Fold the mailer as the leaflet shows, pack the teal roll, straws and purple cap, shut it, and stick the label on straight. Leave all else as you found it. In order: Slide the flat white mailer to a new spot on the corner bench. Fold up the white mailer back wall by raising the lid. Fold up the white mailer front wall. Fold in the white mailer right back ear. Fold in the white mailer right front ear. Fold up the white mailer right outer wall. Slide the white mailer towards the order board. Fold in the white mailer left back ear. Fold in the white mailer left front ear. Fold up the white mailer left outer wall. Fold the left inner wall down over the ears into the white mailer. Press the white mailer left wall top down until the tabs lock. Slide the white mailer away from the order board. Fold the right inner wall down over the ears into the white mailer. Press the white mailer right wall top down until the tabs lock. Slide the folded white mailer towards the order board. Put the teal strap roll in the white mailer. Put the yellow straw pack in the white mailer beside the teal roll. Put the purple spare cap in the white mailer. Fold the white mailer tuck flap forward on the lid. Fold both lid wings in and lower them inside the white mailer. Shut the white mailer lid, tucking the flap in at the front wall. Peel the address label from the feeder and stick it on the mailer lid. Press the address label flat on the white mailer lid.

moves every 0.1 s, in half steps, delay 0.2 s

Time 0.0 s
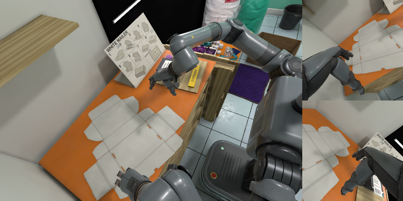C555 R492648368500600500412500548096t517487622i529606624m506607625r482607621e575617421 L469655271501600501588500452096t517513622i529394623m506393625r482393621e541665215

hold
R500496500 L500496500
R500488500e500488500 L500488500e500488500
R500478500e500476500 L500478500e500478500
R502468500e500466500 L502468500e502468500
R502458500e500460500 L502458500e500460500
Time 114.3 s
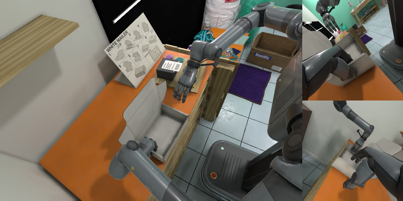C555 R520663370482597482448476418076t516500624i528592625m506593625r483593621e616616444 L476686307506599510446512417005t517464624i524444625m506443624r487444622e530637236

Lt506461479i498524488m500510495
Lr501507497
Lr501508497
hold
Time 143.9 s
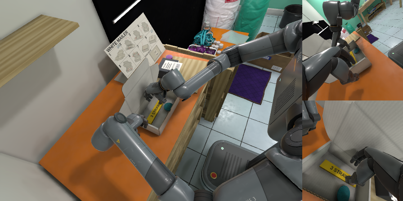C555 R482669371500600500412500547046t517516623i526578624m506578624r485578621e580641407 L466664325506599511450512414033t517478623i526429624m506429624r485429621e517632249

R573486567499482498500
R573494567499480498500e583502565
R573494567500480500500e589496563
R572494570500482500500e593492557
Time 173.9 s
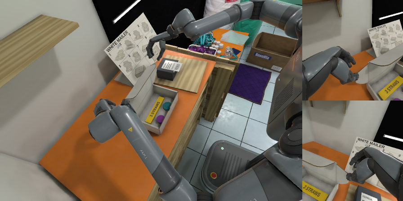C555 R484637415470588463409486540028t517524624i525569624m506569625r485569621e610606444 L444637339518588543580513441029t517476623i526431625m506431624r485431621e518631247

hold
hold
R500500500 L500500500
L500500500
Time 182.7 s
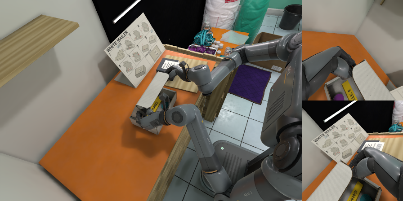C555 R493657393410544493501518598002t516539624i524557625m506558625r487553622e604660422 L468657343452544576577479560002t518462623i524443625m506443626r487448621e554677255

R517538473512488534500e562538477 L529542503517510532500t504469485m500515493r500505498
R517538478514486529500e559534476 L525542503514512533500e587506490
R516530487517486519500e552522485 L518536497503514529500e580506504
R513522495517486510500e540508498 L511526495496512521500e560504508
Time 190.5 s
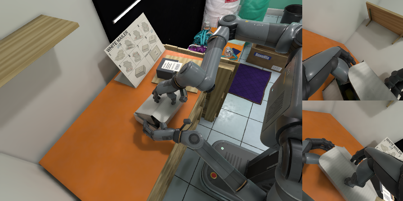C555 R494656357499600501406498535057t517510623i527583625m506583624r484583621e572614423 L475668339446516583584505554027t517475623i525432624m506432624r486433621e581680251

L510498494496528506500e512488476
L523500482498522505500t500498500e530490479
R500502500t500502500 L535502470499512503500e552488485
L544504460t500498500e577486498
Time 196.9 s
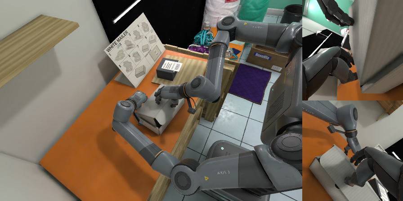C555 R493663358476595518409472530052t518511624i527580625m506580624r485575621e571616423 L460680372479591535441517421027t517475623i525432625m506432624r486432621e510644274

R485512515m500503500
Rt499503500
R496504506t499505500
R496504506t498506500 Li500500499
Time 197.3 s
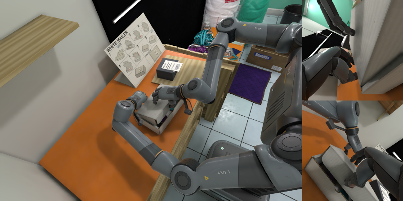C555 R491665360477596518409472530060t517506623i527583625m506583624r484582621e572617423 L460680372479591535441517421026t517475623i525432625m506432624r486432621e510644274

R496506506t498507500
R502516504508498510500t498508500
R508526499515498520500t499508500
R511528495515498522500t499508500
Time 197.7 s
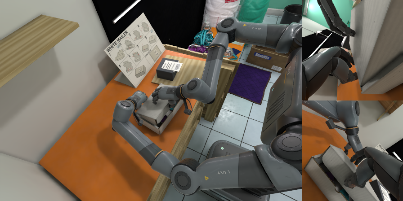C555 R491666360474595520409469529059t516507623i527583625m506583624r484583621e572618423 L460680372479591535441517421026t517475623i525432624m506432624r486432621e510644274

R512520493510498513500t500507500e494508492
R514506492498500496500
R518494491485500480500i500497500
R517494489480498472500 Li500499501
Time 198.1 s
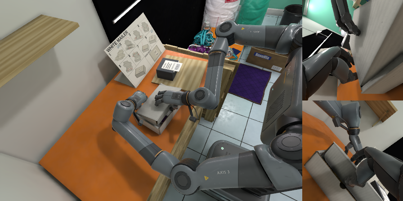C555 R493670359467591525412461527057t516511623i527587625m506583624r484583621e571620421 L460680372479591535441517421026t517475623i525433624m506432624r486432621e510644274

R513504490480498472500t500505500i499493500
R508516494480500472500i499492500m500498500e504496505
R504524498482500471500i499492500e504498505
R502526499484500476500t501502501i499492500m500497501
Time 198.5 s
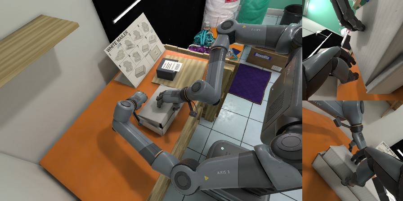C555 R497670357486598510406483530056t516513624i527586625m506585624r484583621e573620424 L460680372479591535441517421027t517475623i525432625m506432624r486432621e510644274

R502526499489500483500i499492499m500497500
R501522502494500490500t501500500i499493499m500498500
R499518503495500493500t500497499i500500501
R500514500i500504501
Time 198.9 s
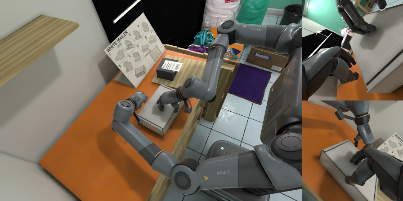C555 R497675356498600501405498531049t517514624i526578624m506583624r484583621e574621424 L460680372479591535441517421027t517475623i525432625m506432624r486432621e510644274

R502514499t500497500i500505501
Ri501506500
R500516500t500499500i501507500
R500508500t500504500i500499500m500497501r500497500 Lt500497500i500505499m500502500r500502500
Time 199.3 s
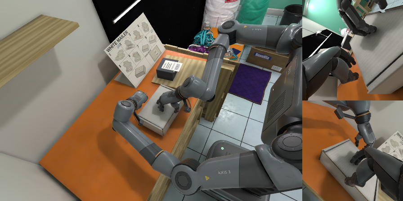C555 R497675356498600500405498531054t517511624i526579624m506583624r484583621e574621424 L460680372479591535441517421027t517475623i525432625m506432624r486432621e510644274

R501470502500498496500t500509500i499492501m500492501r501492500 L497494499t500495500i499507499m500504500r500504500
R502432504500494496500t500512500i499489500m500488500r501488500 L496488500m500504500
R503428514500484494500t500510500i500495500m500489500r501493500 L496482500t500496500i500503500m500504500r500504500
R508452525503472490500t500503500i500497500m500494500r501494500 L499482498t500499500i500499500m500499500r500503500
R510474529503464490500t500503500i500498500m500497500e527468530 L500484500t500496499i500502500m500501500
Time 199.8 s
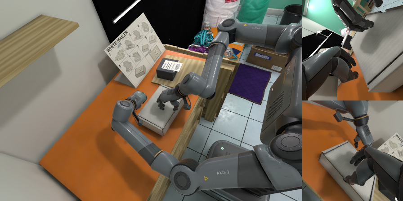C555 R497666357501600500404500528036t517520624i526571625m506574625r485573621e575616426 L459678372479591535441517421017t517470623i525438624m506436624r486436621e509643274

R508486529503464490500t500502499i500496499 L498484501t500501500i500499500m500499500
R508492529502464488500t500501500i500499500 L496484500t500497499i500502500m500501500
R508492529504464488500t500501500 L495484498t501494498i500503499m500502499
R508492529504464488500 L497484497
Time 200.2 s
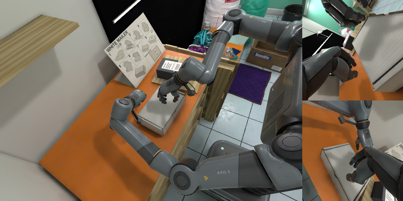C555 R500661363508600503400508502028t517524623i525568624m506569625r485569621e581611432 L459675372479591535441517421015t517469623i525438624m506436624r486438621e509642274

R509490527502464488500 L497484499t500496499
R510492529503464490500 L497484499m500501500
R508492529503464490500 L497484499
R509492527502462488500 L499482498t499505502i500497501m500500501
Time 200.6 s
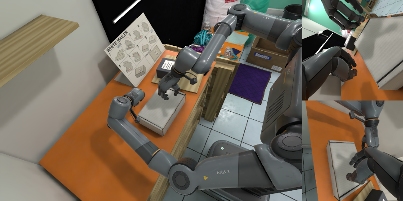C555 R502659369515599508404517476028t517525624i526569625m506569625r485569621e585608435 L458671372479591535441517421006t518462621i525441623m506438623r486438621e508640274

R510492529504464488500 L498482496497500499500t500504502m500498501
R510490529504464490500 L500484494t500499500i500501500m500500501
R510492529503464490500 L500486494497498497500t500501500i500499500
R510494529504464490500 L501488493497498497500t500502501
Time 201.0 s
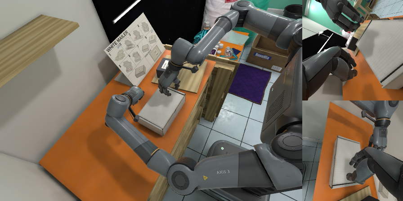C555 R504657376519597515416525451028t517525624i526569625m506569625r485569621e586606436 L458668371479592534441516421011t517466623i525439624m506438624r486438621e507638274

R510494529507464491500 L501488491497500497500i500499501m500501500
R511496528508462492500e497486497 L502490488497500497500
R511498528508462494500 L504490488496500495500
R511498528511464495500 L504492490494500496500
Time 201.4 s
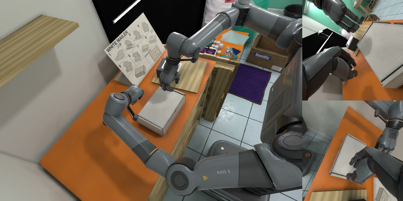C555 R506656382521595524434532432028t517525624i526569625m506569625r485569621e586604436 L458665369481593532442515420012t517467624i525439625m506439625r486438621e506637273

R511498528511464495500 L503492492494500496500
R512500530511464495500 L503496490
R512502530512464497500 L504498490497498497500
R513502527512464497500 L504498490494498496500
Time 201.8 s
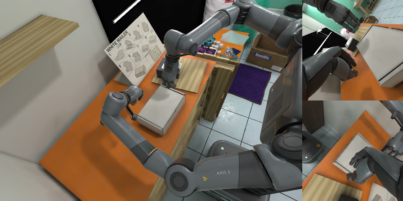C555 R509656389515592537457540419028t517525624i526569625m506569625r485569621e587603436 L459663367483595528442514419012t517467624i525439625m506439625r486438621e506636272

R513500527511464495500 L504496490494500496500
R514500529511464495500 L504496490496500495500
R514500529512464497500 L504496490496500495500
R514500529512464497500 L502496488497500497500
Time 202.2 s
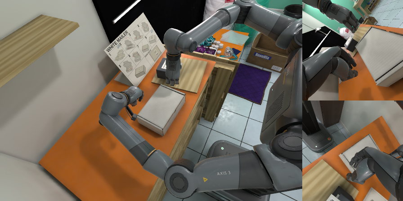C555 R511656395506588547481547414028t517525624i526569625m506569625r485569621e588603437 L460663364486596525443512419012t517467624i525439625m506439625r486438621e505635271

R512500530510464498500 L502496488495500498500
R514502529510464498500e511490506 L504496490494498496500
R514502529512464497500 L504496490496498495500
R513504531511464500500 L504496490497500497500
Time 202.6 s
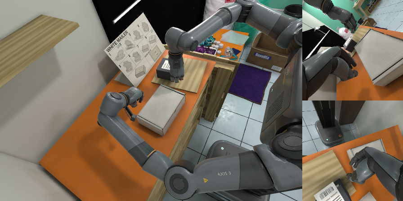C555 R513656402493584554505554416028t517525624i526569625m506569625r485569621e590602438 L460662362488597521444511418012t517467624i525439625m506439625r486438621e505633271

R515508531510464503500 L504496490495500498500
R515508531510464504500 L503496490494500496500
R515508531510464504500 L503496490496500495500
R515510531509464507500 L504496490496500495500
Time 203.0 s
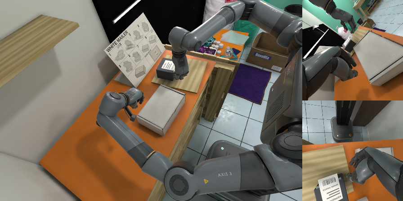C555 R516657408477579557526561425028t517525624i526569625m506569625r485569621e595601441 L461661359490598518445510417012t517467624i525439625m506439625r486438621e505632270

R515512531509464507500 L504496490495500498500
R516512533509464507500 L504496490495500498500
R516510533508464508500 L504496490496498495500
R516512533508464508500 L503496490496498495500
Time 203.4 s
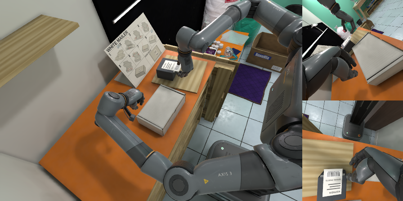C555 R518659415458573554542568440028t517525624i526569625m506569625r485569621e604601444 L462661357493599514445508417012t517467624i525439625m506439625r486438621e505631269

R516512533508464508500 L503496490494500496500
R514512533509464507500 L504496490
R514512533509464507500 L504498490497500497500
R514510533508464508500 L504496490496498495500
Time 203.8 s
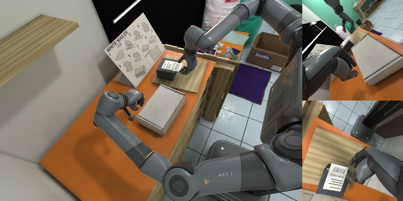C555 R521661422441568544552574457028t517525624i526569625m506569625r485569621e614601446 L463660355496599510446507416012t517467624i525439625m506439625r486438621e504630269

R515510531508468508500e546490503 L503496490496498495500
R508506520506480504500e529488501
L501500497
hold
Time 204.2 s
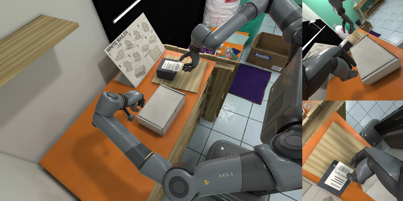C555 R523663428428562532557579475028t517525624i526569625m506569625r485569621e623599447 L463659353499600508446506416012t517467624i525439625m506439625r486438621e504629268

R499500498500500500500
R499506498
R496536502
R490566502
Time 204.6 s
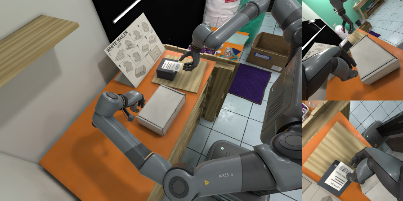C555 R523664428427562531557579477028t517525624i526569625m506569625r485569621e623599447 L463659352499600508447506416012t517467624i525439625m506439625r486438621e504629268

R480556504
R473528509
R472508511
R476502510
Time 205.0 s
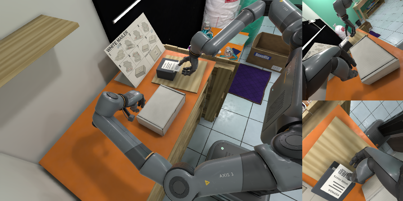C555 R520674429427562531557579476028t517525624i526569625m506569625r485569621e619605447 L463659353499600508446506416012t517467624i525439625m506439625r486438621e504629268

R485498506
hold
hold
hold
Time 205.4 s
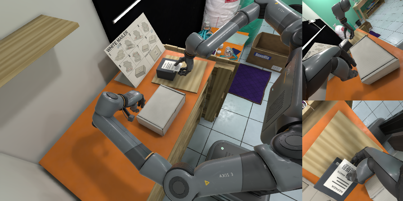C555 R516675431427562531557579476028t517525624i526569625m506569625r485569621e616606447 L463659353499600508447506416012t517467624i525439625m506439625r486438621e504629268

Rt500505500i499494500m500495500r501494500
hold
Ri499493500m500495500r501494499
Rt500504500i499493500m500494500r501494499
Rt500504500i499493500m500495500r501494500
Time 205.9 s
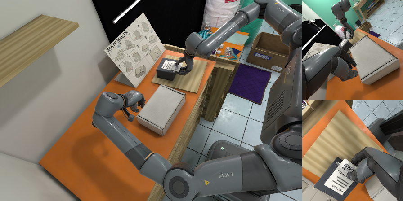C555 R516674431427562531557579476018t517529624i525563625m506564625r486563621e616606447 L463659353499600508446506416012t517467624i525439625m506439625r486438621e504629268

Rt500504500i499493500m500494500
Rt500504500i499493499m500494500r500495500
Rt500504500m500494500r501494500
Rt500505500m500494500
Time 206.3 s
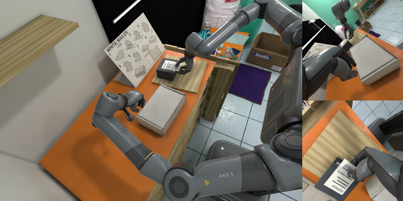C555 R516674431427562531557579476005t517534624i524554625m506557625r487557621e616606447 L463659353499600508446506416012t517467624i525439625m506439625r486438621e504629268

Rt500504499i500497499m500499499r501494500
Rt501511496i499494498m500499498
Rt502517493i499490496m500498497
Rt502518493i499490496m500497498
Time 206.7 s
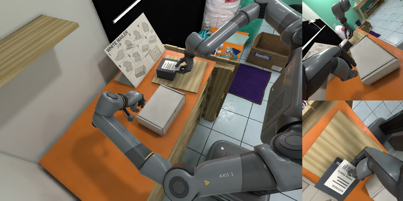C555 R516674431427561531557579476000t517536624i524551624m506553624r487550621e616606447 L463659353499600508446506416012t517467624i525439625m506439625r486438621e504629268

Rt502518493i499489496m500497499r500498500
hold
hold
Rr500497498
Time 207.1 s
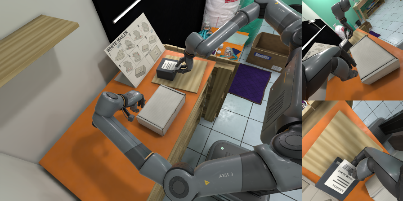C555 R516674431427561531556579476000t517537623i524550624m506551623r487548622e616606447 L463659353499600508446506416012t517467624i525439625m506439625r486438621e504629268

R500498500
R500488500
R496476502
R493466503t502517494i499488495m500495498
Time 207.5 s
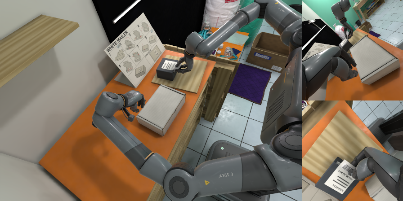C555 R516673431427562531557579476000t517538623i524550625m506552623r488545620e616606447 L463659353499600508446506416012t517467624i525439625m506439625r486438621e504629268

R487458505
R483454507
R477448507
R474444511
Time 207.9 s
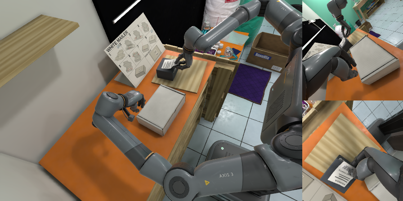C555 R513665432427561531557579476000t516539623i524549624m506552623r488545620e615603446 L463659353499600508446506416012t517467624i525439625m506439625r486438621e504629268

R473436502t503514495i499491496m500496498
R474432485500502500500t502511497i499493497m500497499r500501500e475476493
R478438457500504500500e468474490
R481452428500506500500
